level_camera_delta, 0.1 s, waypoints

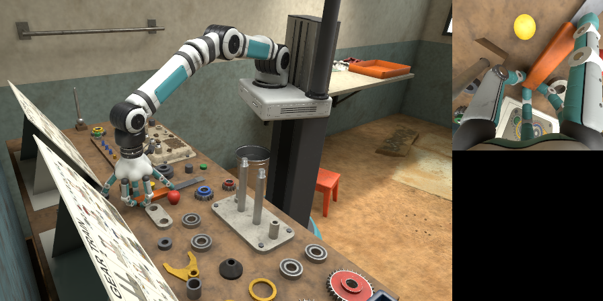R -235 557 770, 0 100 0, 32 0 -95, 20, tips 0 -17 143, 104 -34 137, 13 20 146, -9 10 142, -96 -31 142. Base. Camera 572, 2 45 89, 100 -4 0

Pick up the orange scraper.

R500459501500501501485t500528479i496501503m480470476r517487487l504501502
